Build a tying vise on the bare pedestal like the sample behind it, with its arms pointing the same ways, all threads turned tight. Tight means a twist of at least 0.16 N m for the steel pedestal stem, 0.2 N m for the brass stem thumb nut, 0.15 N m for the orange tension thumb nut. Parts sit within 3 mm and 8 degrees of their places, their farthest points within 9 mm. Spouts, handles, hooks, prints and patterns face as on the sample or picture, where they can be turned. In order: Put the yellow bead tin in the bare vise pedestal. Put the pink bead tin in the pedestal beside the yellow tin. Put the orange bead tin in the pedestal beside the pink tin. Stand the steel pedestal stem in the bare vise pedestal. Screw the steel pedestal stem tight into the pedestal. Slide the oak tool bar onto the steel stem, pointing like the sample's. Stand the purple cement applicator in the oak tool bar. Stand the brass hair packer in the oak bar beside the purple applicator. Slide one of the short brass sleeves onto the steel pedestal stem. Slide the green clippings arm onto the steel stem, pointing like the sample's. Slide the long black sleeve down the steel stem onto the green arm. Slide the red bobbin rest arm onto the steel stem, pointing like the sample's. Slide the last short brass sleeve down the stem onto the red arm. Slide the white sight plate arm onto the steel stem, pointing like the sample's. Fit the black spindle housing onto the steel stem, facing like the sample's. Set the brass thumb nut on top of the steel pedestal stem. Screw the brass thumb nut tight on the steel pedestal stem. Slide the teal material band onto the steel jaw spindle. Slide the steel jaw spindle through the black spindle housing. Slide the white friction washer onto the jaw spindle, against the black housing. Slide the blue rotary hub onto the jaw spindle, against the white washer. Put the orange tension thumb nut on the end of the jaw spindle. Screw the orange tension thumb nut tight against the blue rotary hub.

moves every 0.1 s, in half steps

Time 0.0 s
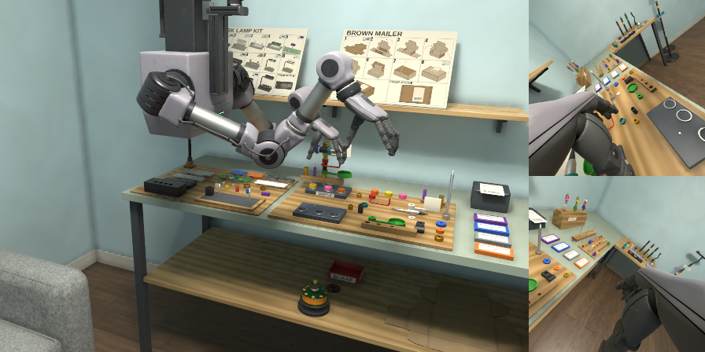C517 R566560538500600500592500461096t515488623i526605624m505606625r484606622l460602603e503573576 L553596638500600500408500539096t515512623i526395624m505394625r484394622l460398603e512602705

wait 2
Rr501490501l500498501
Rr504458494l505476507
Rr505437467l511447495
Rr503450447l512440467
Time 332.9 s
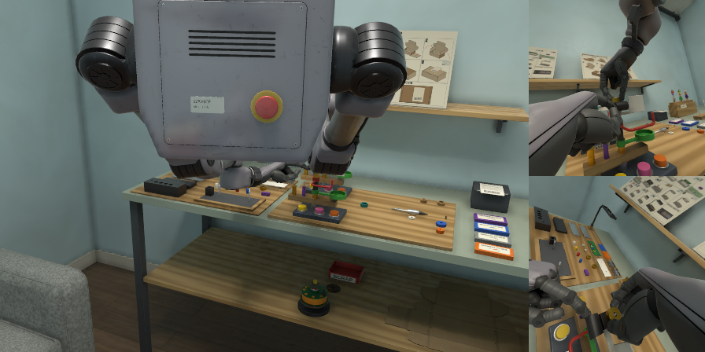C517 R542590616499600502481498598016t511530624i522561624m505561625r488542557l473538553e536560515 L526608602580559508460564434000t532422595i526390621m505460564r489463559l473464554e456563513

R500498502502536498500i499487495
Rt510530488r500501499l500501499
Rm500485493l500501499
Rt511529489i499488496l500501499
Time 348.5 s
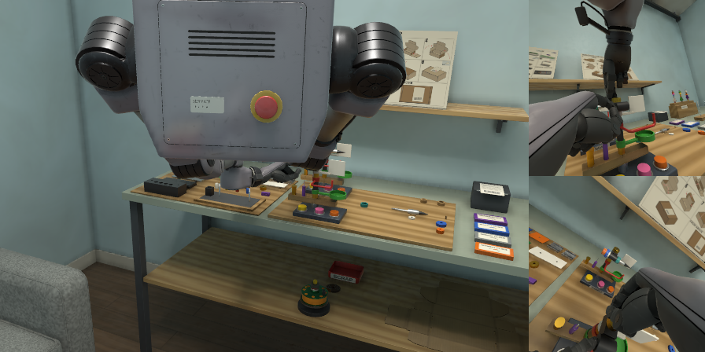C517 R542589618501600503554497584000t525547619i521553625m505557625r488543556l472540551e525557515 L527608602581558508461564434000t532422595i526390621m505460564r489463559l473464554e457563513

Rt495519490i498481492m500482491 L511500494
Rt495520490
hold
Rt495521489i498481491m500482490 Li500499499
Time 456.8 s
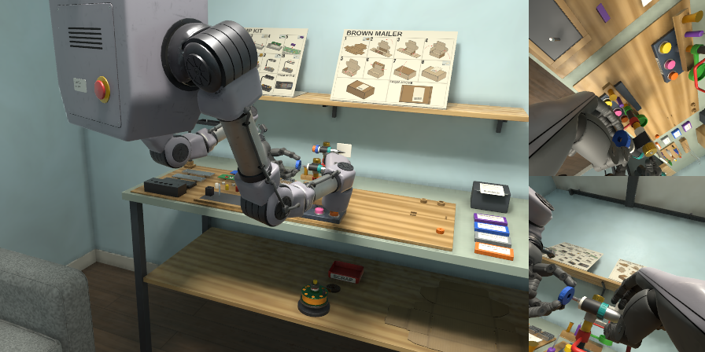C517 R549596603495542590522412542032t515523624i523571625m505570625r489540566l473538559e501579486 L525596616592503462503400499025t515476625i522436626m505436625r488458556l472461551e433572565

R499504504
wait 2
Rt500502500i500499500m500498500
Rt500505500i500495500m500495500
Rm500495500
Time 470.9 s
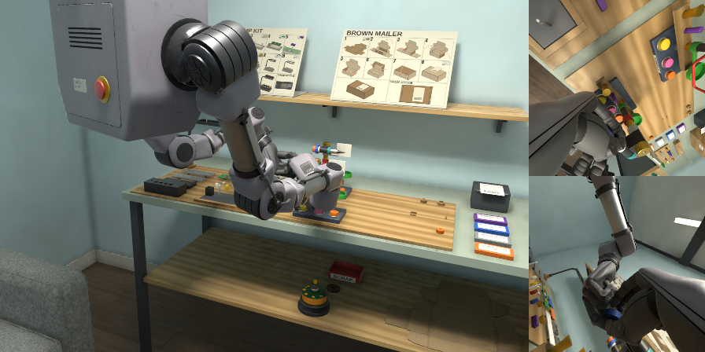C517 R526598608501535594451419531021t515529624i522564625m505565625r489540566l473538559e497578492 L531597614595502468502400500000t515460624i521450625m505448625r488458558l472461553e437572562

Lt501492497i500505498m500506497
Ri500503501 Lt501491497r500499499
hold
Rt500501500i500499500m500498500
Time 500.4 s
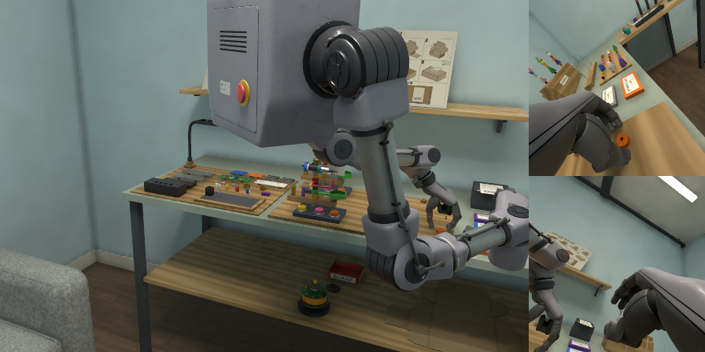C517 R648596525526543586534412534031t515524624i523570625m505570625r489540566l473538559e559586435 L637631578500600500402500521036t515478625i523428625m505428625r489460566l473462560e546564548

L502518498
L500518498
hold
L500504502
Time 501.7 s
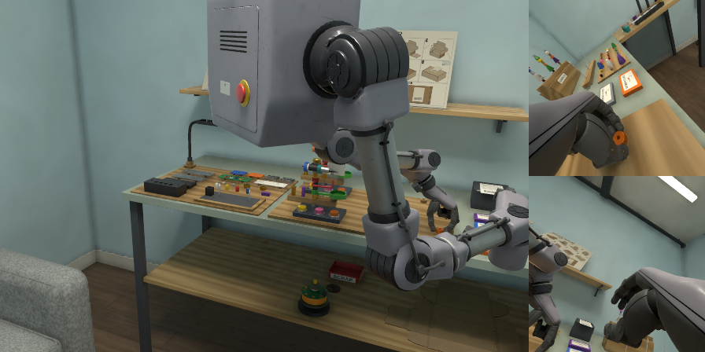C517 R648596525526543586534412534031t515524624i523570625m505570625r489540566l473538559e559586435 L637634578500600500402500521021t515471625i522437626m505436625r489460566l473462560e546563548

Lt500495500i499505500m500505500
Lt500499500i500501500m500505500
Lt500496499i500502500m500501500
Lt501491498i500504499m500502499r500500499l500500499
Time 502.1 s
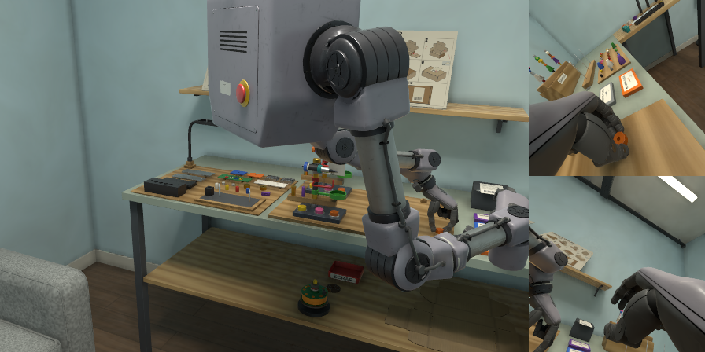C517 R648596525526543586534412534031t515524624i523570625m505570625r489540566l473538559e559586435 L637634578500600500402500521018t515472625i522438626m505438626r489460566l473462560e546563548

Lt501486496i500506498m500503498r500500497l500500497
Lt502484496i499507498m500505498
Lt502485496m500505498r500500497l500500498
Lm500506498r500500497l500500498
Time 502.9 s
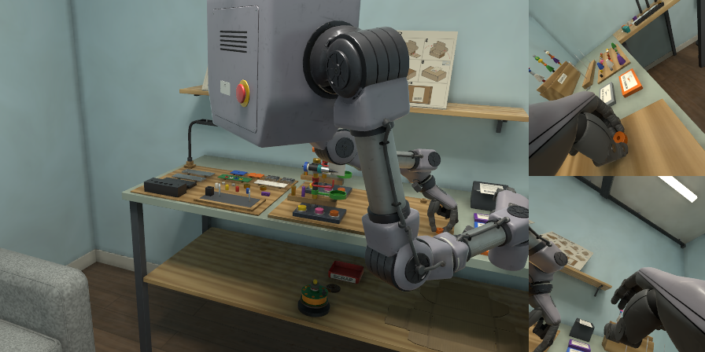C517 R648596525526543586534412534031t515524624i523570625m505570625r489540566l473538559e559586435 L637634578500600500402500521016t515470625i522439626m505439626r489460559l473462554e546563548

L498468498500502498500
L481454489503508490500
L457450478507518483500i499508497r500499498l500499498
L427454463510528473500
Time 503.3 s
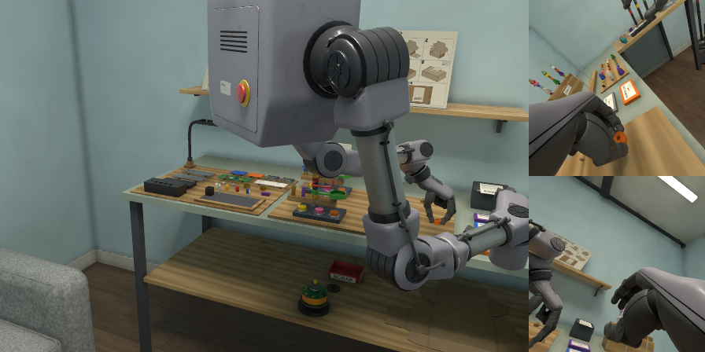C517 R648596525526543586534412534031t515524624i523570625m505570625r489540566l473538559e559586435 L631624575509600503405507529016t515470625i522439626m505439626r488458557l472461552e539570543

L407456456513536464500
L398460451514540458500
L398462451514542458500
L400464449514544458500
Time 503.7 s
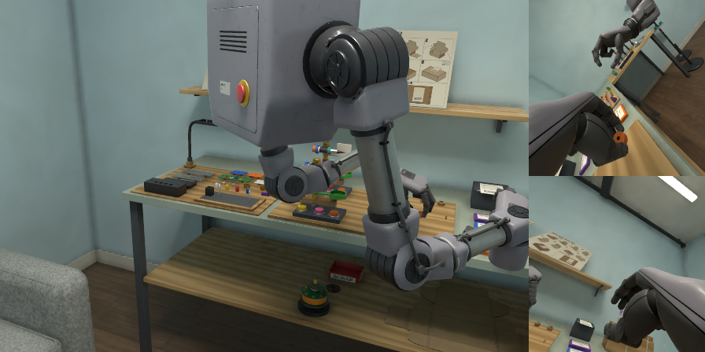C517 R648596524526543586534412534031t515524624i523570625m505570625r489540566l473538559e559586435 L612615565539592507422529556016t515470625i522439626m505439626r488458556l472460551e514585533

L398468449517546454500
L397474447517548452500
L400480449517550450500
L425488461514544456500
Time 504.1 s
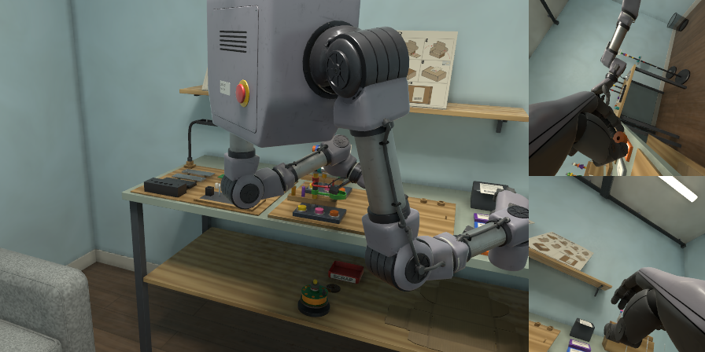C517 R647596524526543586534412534031t515524624i523570625m505570625r489540566l473538559e559586435 L592609554568573500458540581016t515470625i522439626m505439626r488458556l472460551e485589534

L451496475511536463500
L478500487505522479500
hold
hold
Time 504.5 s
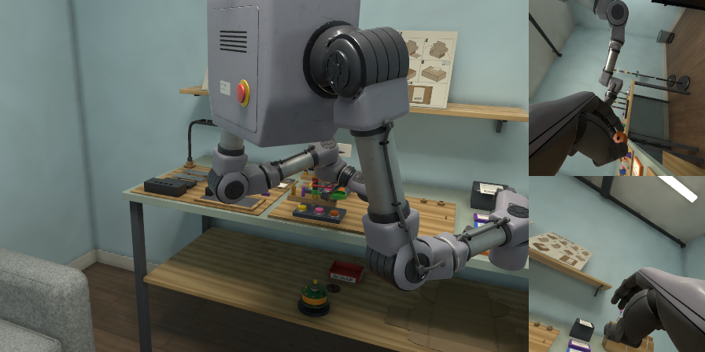C517 R648596525526543586534412534031t515524624i523570625m505570625r489540566l473538559e559586435 L588609551577564493474541587016t515470625i522439626m505439626r488458556l472460551e475588541

hold
hold
R500494500e500494500 L500494500e500494502
R500482500e500482500 L500482500e500482502
R500470500e500468500 L500470500e500468502
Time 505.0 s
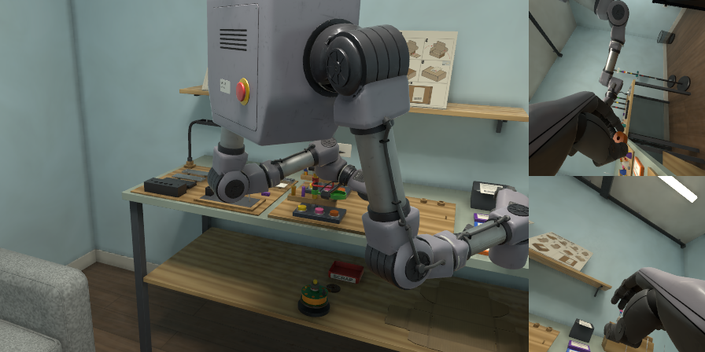C517 R648594524526543586534412534031t515524624i523570625m505570625r489540566l473538559e559585435 L588607552577564493474541587016t515470625i522439626m505439626r488458556l472460551e476586541

R500458500e500458500 L500458500e500458502
R500450500e498456500 L500450500e500454502
R500444500e498458502 L500446500e500456502
R500448500e498458502 L500450500e500456502
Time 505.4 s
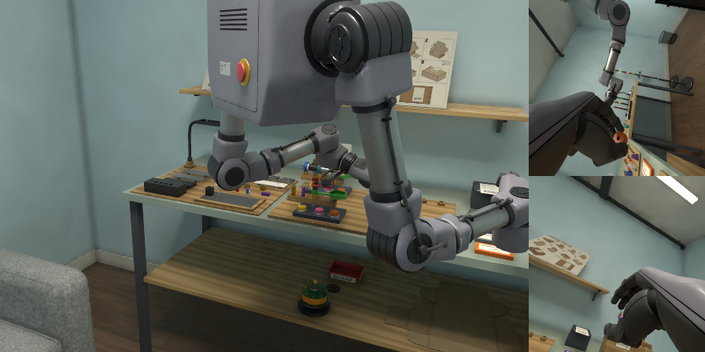C517 R648584524526543586534412534031t515524624i523570625m505570625r489540566l473538559e559576435 L588597552577564493474541587016t515470625i522439626m505439626r488458556l472460551e475577541

R500454500e500456500 L500454500e500456502
R500460500e500458500 L500458500500500498500e500458502
R500460500e500458500 L500460500e500458502
R500460500e500458500 L500460500e500458500
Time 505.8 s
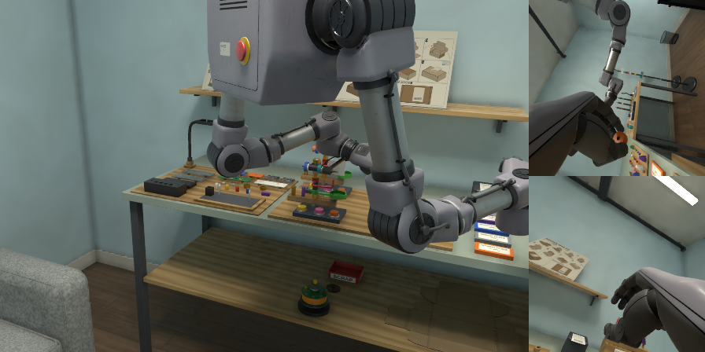C517 R648575524526543586534412534031t515524624i523570625m505570625r489540566l473538559e559567435 L588588552577563493474541587016t515470625i522439626m505439626r488458556l472460551e475569541

R500456500e500456500 L500456500e500456500
R500456500e500456500 L500456500e500456500
R500458500e500456500 L500458500e500456500
R500458500e500456500 L500458500e502456500
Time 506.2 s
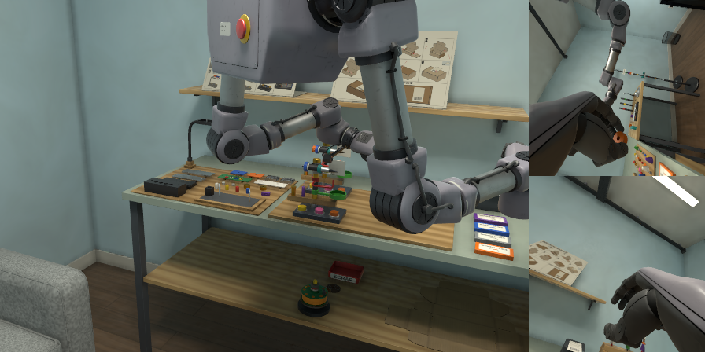C517 R648566524526543586534412534031t515524624i523570625m505570625r489540566l473538559e559558435 L588579552577563493474541587016t515470625i522439626m505439626r488458556l472460551e475559541

R500458500e500456500 L500458500e502458500
R500458500e500458500 L500458500e502458500
R500458500e500458500 L500458500e500458500
R500462500e502458500 L500462500e500458498
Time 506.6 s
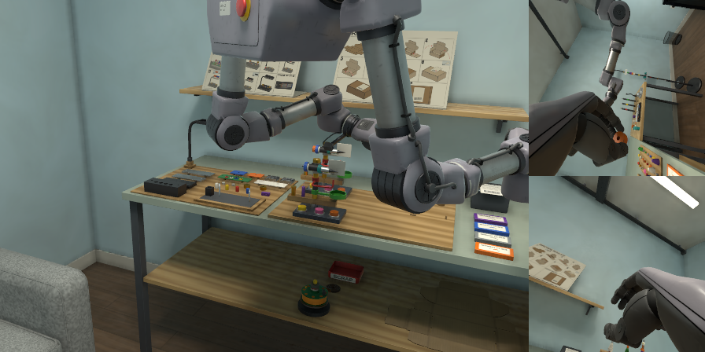C517 R648557524526543586534412534031t515524624i523570625m505570625r489540566l473538559e559549435 L588570552577563493474541587016t515470625i522439626m505439626r488458556l472460551e475550541

R500472500e502458500 L500472500e502460498
R500486500e502474500 L500486500e502474498
hold
hold
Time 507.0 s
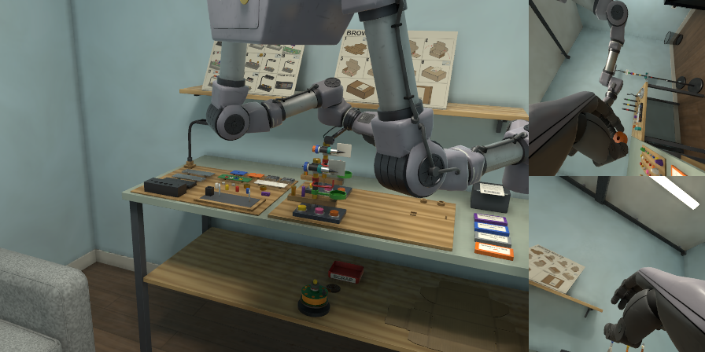C517 R648553525526543586534412534031t515524624i523570625m505570625r489540566l473538559e559543435 L588566552577563493474541587016t515470625i522439626m505439626r488458556l472460551e475545541

hold
hold
hold
B502503502
B507509507
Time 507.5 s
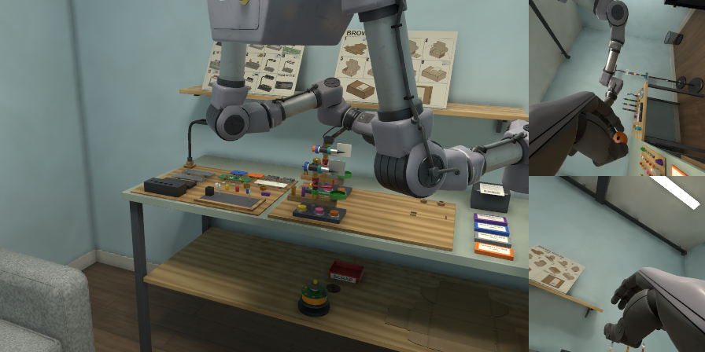C517 R647553526526543586533412534031t515524624i523570625m505570625r489540566l473538559e559543436 L588566553577563493474541587016t515470625i522439626m505439626r488458556l472460551e475545542

B514518514
B521528522
B526537528
Lt501487496m500506497r500499500l500499499 B531544533
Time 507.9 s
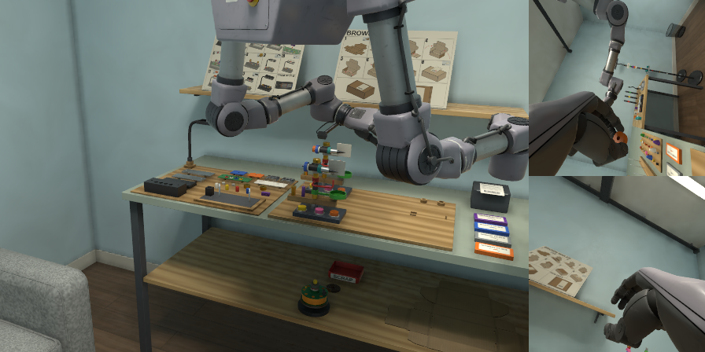C517 R646553550520543588531412536031t515524624i523570625m505570625r489540566l473538559e564543452 L585566573578563498468541585016t515470625i522439626m505439626r488458556l472460551e474545553

B536550538
B539553541
B540556543
B540557543
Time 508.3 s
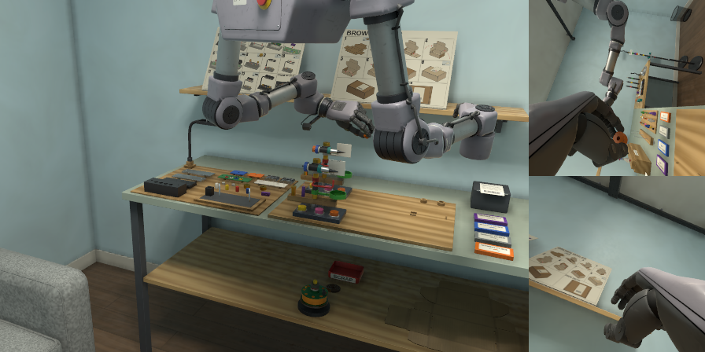C517 R640553595509543590527412539031t515524624i523570625m505570625r489540566l473538559e570543486 L577566611577563508458541581016t515470625i522439625m505439625r488457556l472459550e469545576

B539554541
B537551539
B533546536
B529540531
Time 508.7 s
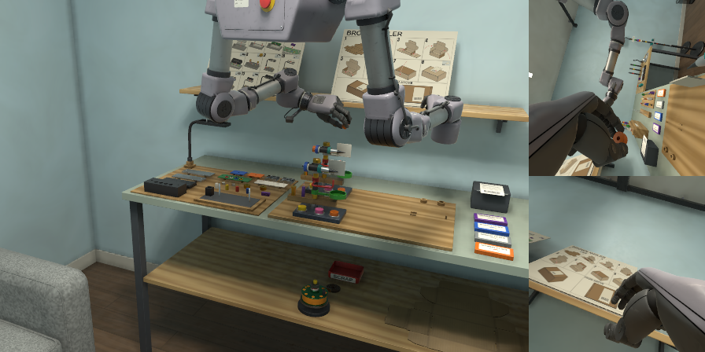C517 R630553635499543590522412542031t515524624i523570625m505570625r489540566l473538559e572543520 L565566643576563516449541576016t514470625i522439625m505439625r488457556l472459550e461545597

B524533526
B518524518
B512515512
hold
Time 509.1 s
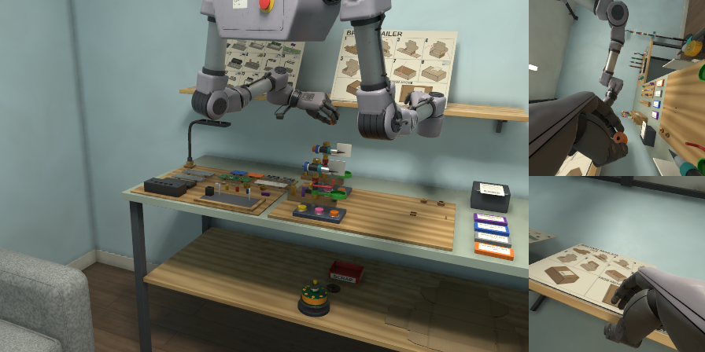C517 R624553653495543590520412543031t515524624i523570625m505570625r489540566l473538559e571543537 L559566658575563520446541573016t514470625i522439625m505439625r488457556l472459550e456545608

hold
hold
hold
hold
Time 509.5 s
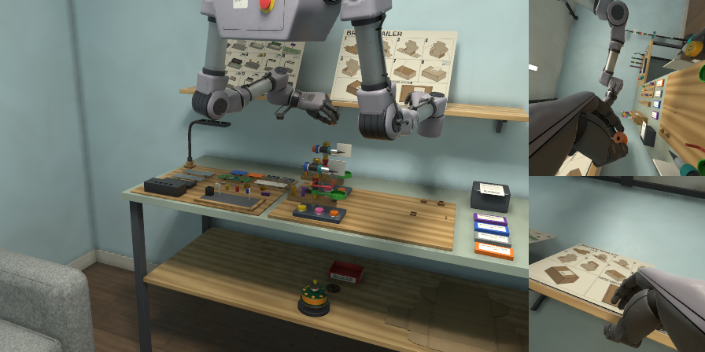C517 R624553652495543590520412543031t515524624i523570625m505570625r489540566l473538559e572543537 L559566657575563520446541573016t514470625i522439625m505439625r488457556l472459550e456545608

hold
R482486485 L496500497477496509500
R462474468 L494500497451494519500
R439488449 L489504494435492527500
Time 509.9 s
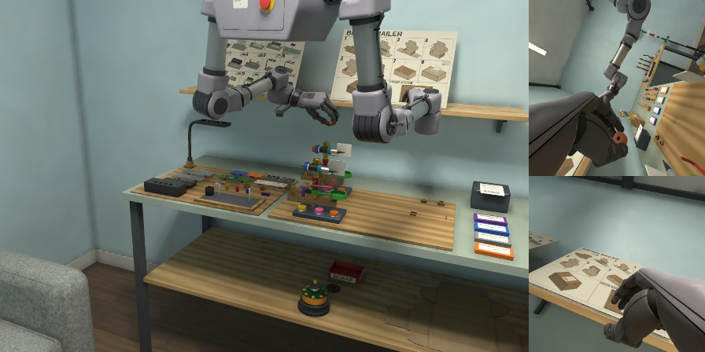C517 R619550647495543590520412543031t515524624i523570625m505570625r489540566l473538559e567545534 L558567656569572507440551561016t514470625i522439625m505439625r488457556l472459550e457545611

R428510439 L487506492431490528500
R419528432 L483510490429490532500
R419534432 L483512490431490532500
R422538436 L483514490433490533500
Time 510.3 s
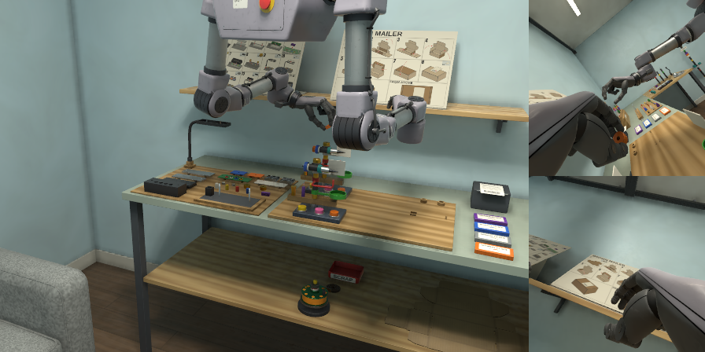C517 R602556633495543590520412543031t515524624i523570625m505570625r489540566l473538559e553546519 L554569653552581472424558527016t514470625i522439625m505439625r488457556l472459550e457544616

R420542436 L482516487430488534500
R422544436 L482518487432488537500
R424546439 L482518485434488537500
R424548440 L482518485434488539500
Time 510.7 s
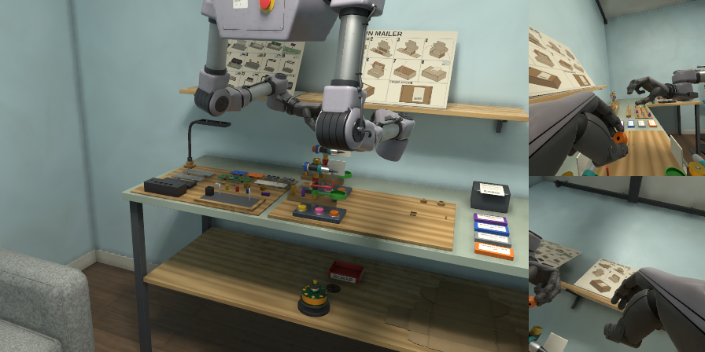C517 R586565620495543590520412543031t515524624i523570625m505570625r489540566l473538559e541543506 L549572648535569437409541494016t514470625i522439625m505439625r488457556l472459550e457544620

R422550440500500500500 L480520485433488541500
R424552440 L480522485433488541500
R423554442 L478524483435486541500
R421556444 L478524483435486543500
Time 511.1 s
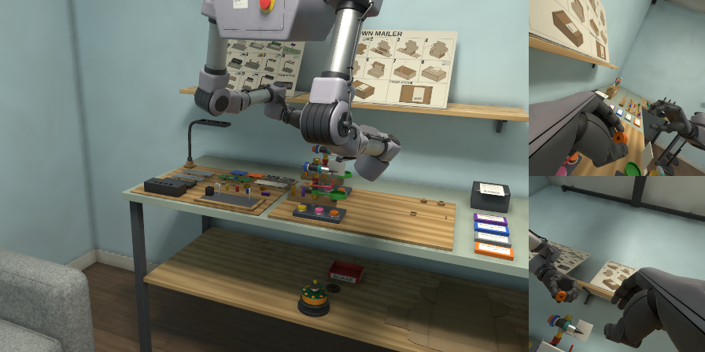C517 R570576608496543590520412543031t515524624i523570625m505570625r489540566l473538559e532538497 L545576644526541413404505474016t514470625i522439625m505439625r488457556l472459550e457544621

R421558446 L477524480437488545500
R422560450 L479524479437488545500
R425560459 L479524479439488546500
R437556477 L477526478439488548500
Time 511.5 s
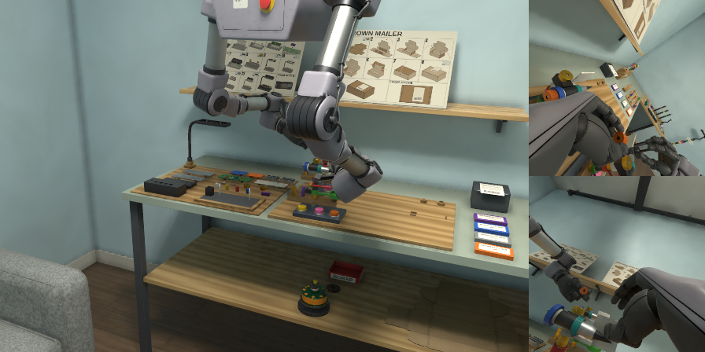C517 R554588598496543590520412543031t515524624i523570625m505570625r489540566l473538559e524535494 L540580639526507404412461474016t514470625i522439625m505439625r488457556l472459550e456544620

R456546496 L475524478440488550500
R479524505 L477524478440490550500
L475524474440490550500
R500500500 L475522474442490550500
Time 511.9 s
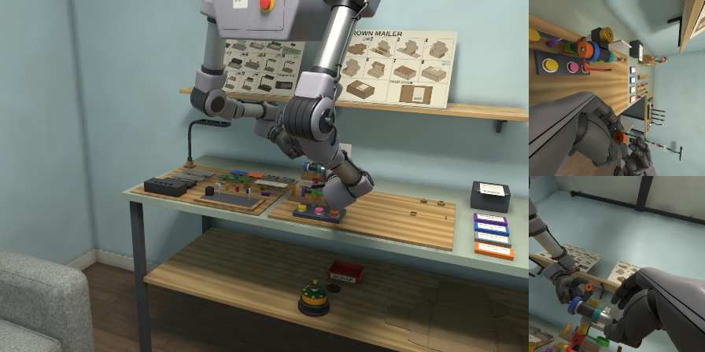C517 R549593598496543590520412543031t515524624i523570625m505570625r489540566l473538559e523535498 L535584634536477410434425493016t514470625i522440625m505439625r488457556l472459550e454544617

R500500498500500500500 L473522474444490553500
R500500500 L473522474444490555500
L476520472444492555500
L476520472444492555500
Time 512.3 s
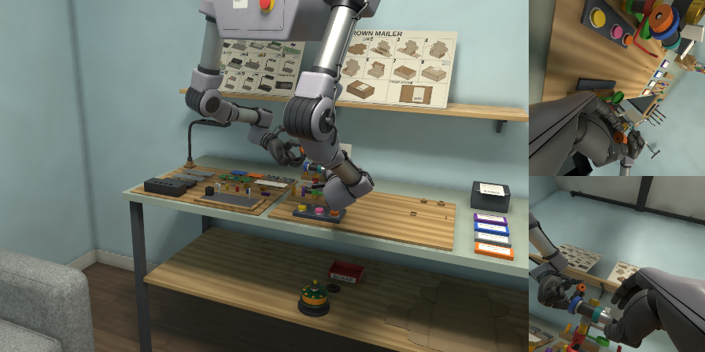C517 R549593598496543590520412543031t515524624i523570625m505570625r489540566l473538559e523535498 L531587629554460426466409524016t514470625i522440625m505439625r488457556l472459550e451543614

L475518474446492555500
L476518472445494557500
L478516473447494557500
L480514473447494559500
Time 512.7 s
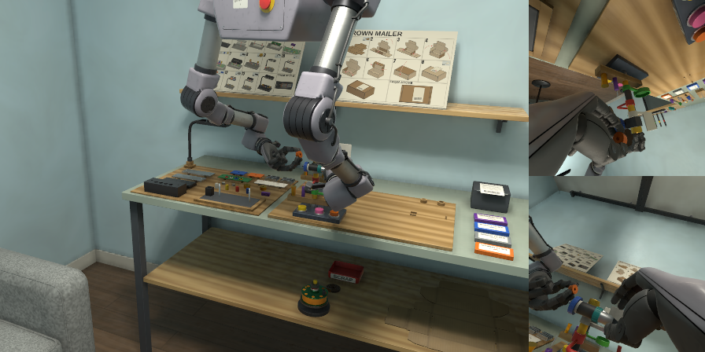C517 R550593598496543590520412543031t515524624i523570625m505570625r489540566l473538559e523535498 L527591624575462446501419559016t514470625i522440625m505439625r488457556l472459550e447543610

L478514473449496557500
L481512475449498557500
L483512475449498559500
L487510476451498562500
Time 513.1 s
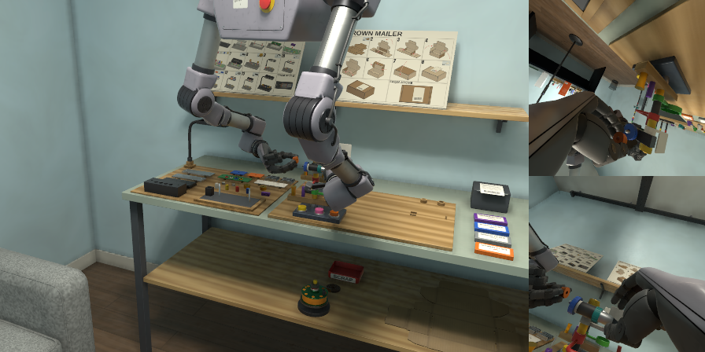C517 R549593598496543590520412543031t515524624i523570625m505570625r489540566l473538559e523535498 L523594619589479459527452583016t514470625i522440625m505439625r488457556l472459550e445543608

L491508478453498560500
L499504482456500554500
L504502486463500545500
L505500493478502527500
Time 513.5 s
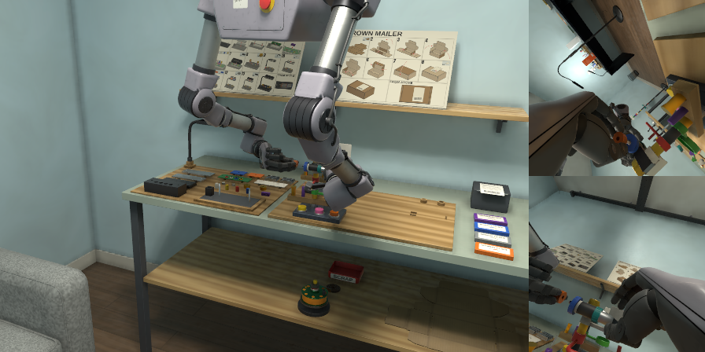C517 R550593598496543590520412543031t515524624i523570625m505570625r489540566l473538559e523535498 L523596616593501462538490592016t514470625i522440625m505439625r488457556l472459550e446543606

hold
hold
L500500500500500500500
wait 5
R502502498
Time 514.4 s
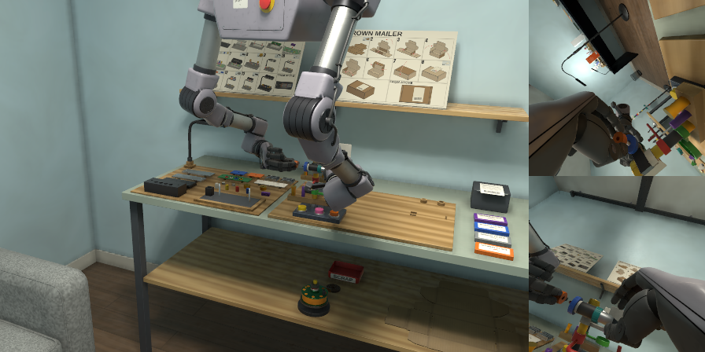C517 R549593598496543590520412543031t515524624i523570625m505570625r489540566l473538559e523535498 L523596616592502462538491592016t514470625i522440625m505439625r488457556l472459550e447543606

hold
hold
hold
R497504510500504498500
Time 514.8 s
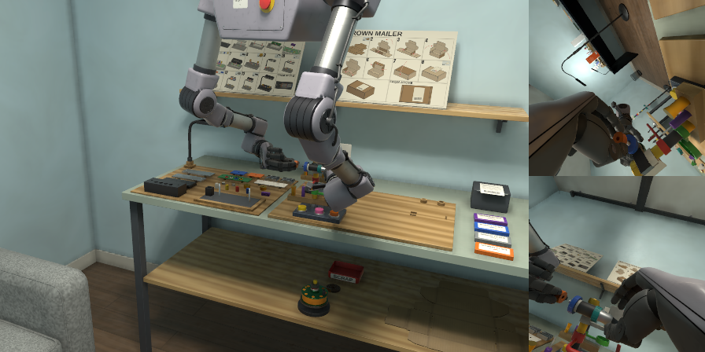C517 R550593598496543590520412543031t515524624i523570625m505570625r489540566l473538559e523536498 L523596616592502462538491592016t514470625i522440625m505439625r488457556l472459550e447543606

R493510519498508498500
R490512525498508498500
R493512523498508498500
R496508516
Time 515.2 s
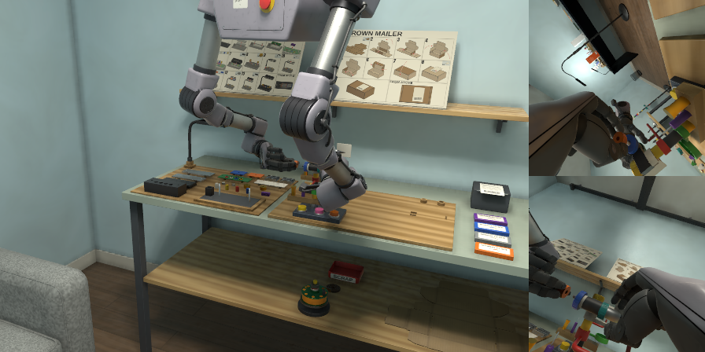C517 R548596603502544590521412542031t515524624i523570625m505570625r489540566l473538559e521536502 L523596616592502462538491592016t514470625i522440625m505439625r488457556l472459550e447543606

hold
Lt502487497
hold
Rt500502500i500499500m500498500
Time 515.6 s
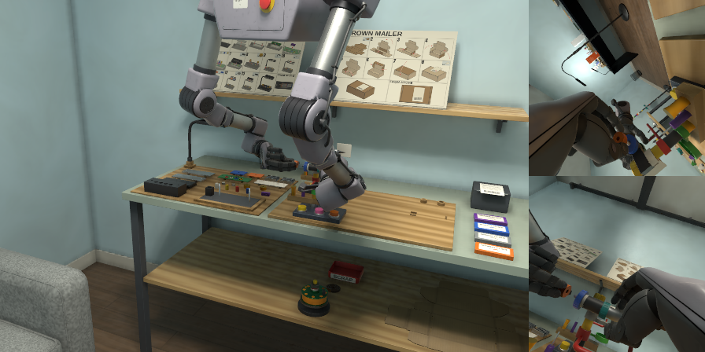C517 R548596603502544590521412542031t515524624i523570625m505570625r489540566l473538559e521536503 L523596616592502462538491592016t515470625i522440625m505439625r488457556l472459550e447543606

Rt500505500i500495500m500495500
Rm500495500
Rt500505500i500495500m500495500
Rt500504500i500495500m500495500
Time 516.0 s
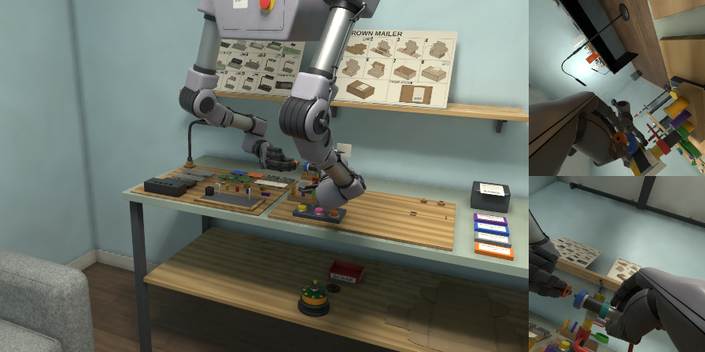C517 R548596603502544590521412543020t515529624i522565625m505564625r489540566l473538559e521536503 L523596616592502462538491592016t515470625i522440625m505439625r488457556l472459550e447543606

Rt500504500i500495500m500495500
Rt500504500i500500499m500495500
Rt501500500i500501500m500495500
R500500500t501504499i500496499m500498499
Rt501511497i499492499m500495497r500501498l500500498
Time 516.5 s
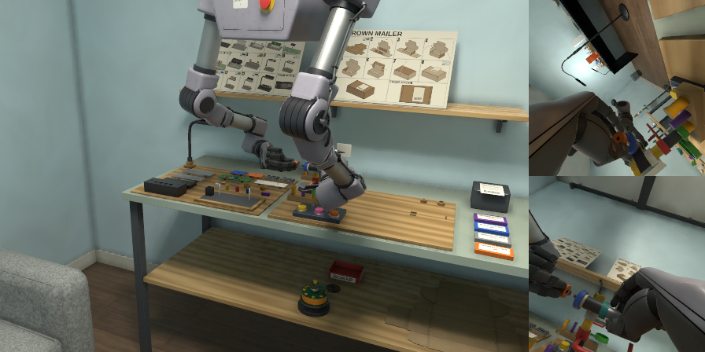C517 R548596603502544590521412542016t515531625i522564625m505560626r489540566l473538559e521536503 L523596616592502462538491592016t515470625i522440625m505439625r488457556l472459550e447543606

Rt501515495i499491498m500494496r500500497
Rt501512496i500495499r500500497l500500497
Ri500495498m500493497r500500497
Rr500500497l500500498
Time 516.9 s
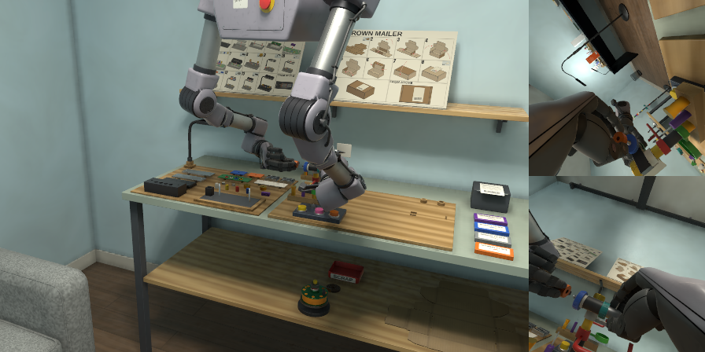C517 R548596603502544590521412543013t515533624i522561625m505560625r489540562l473538556e521536503 L523596616592502462538491592016t515470625i522440625m505439625r488457556l472459550e447543606

Rr500500497l500500498
hold
Rr500501497l500501498
hold
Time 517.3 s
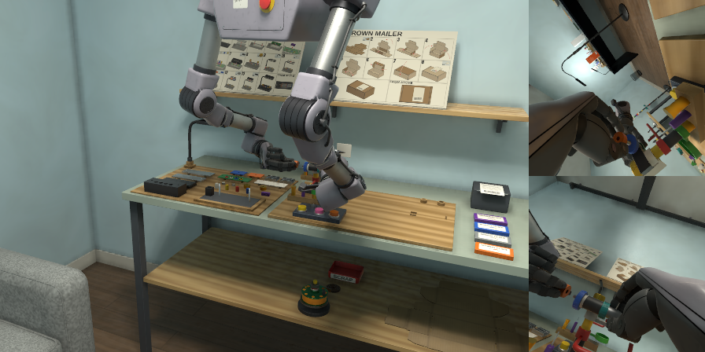C517 R548596603502544590521412543013t515533624i522561625m505560625r489540559l473538554e521536503 L523596616592502462538491592016t515470625i522440625m505439625r488457556l472459550e447543606

Rr500501498l500501498
L500502500
Rt500511497r500501499l500501498 L505504497500498500500
L511504494500494500500
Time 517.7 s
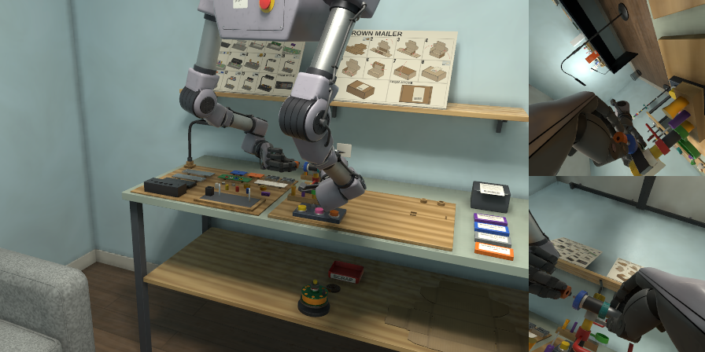C517 R548596603502544590521412542013t515533624i522561625m505560625r488542557l472539551e521536503 L524596616593502463537491592016t515470625i522440625m505439625r488457556l472459550e447543606

L513504492
L511502494500498498500
L511500495
L509500495
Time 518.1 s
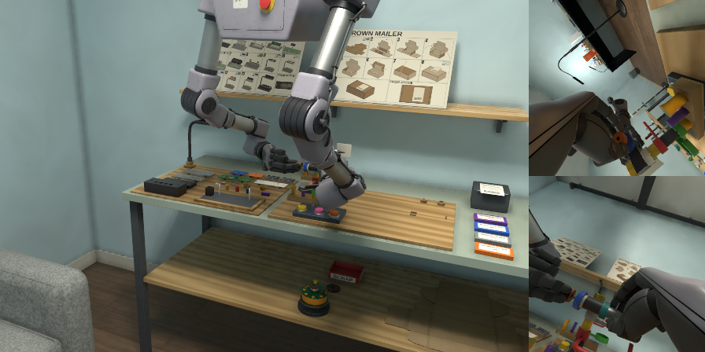C517 R548596603502544590521412542013t515533624i522561625m505560625r488542556l472540551e521536503 L526597614593501464536491593016t515470625i522440625m505439625r488457556l472459550e449544604

L509500495
L507500497
L504500499
hold
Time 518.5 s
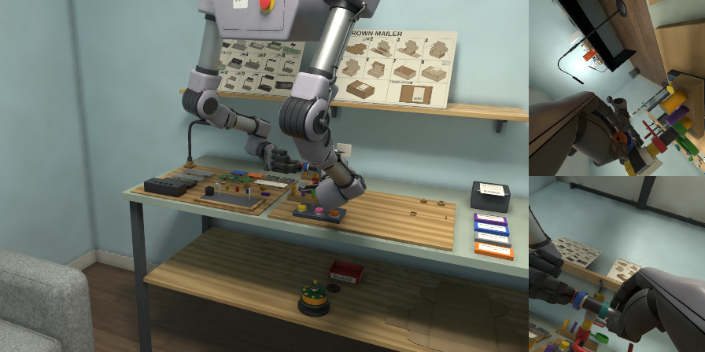C517 R548596603502544590521412542013t515533624i522561625m505560625r488542556l472540551e521536503 L528597614593501464536491593016t515470625i522439625m505439625r488457556l472459550e450544604

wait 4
Lt500487496
hold
hold
L502500498
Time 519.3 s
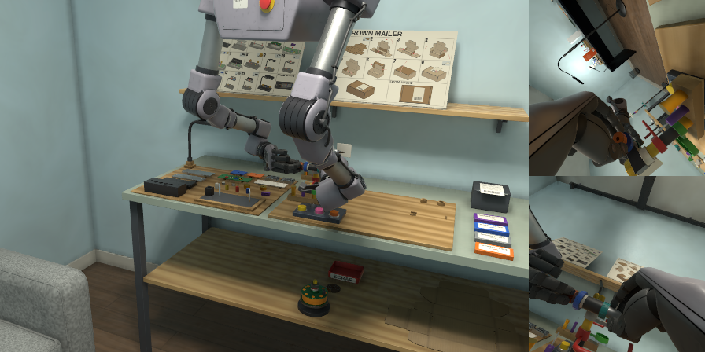C517 R548596603502544590521412542013t515533624i522561625m505560625r488542556l472540551e521536503 L528597614593501464536491593016t514470625i522440625m505439625r488457556l472459550e450544604

L504500499
L506500499
L504500499
hold
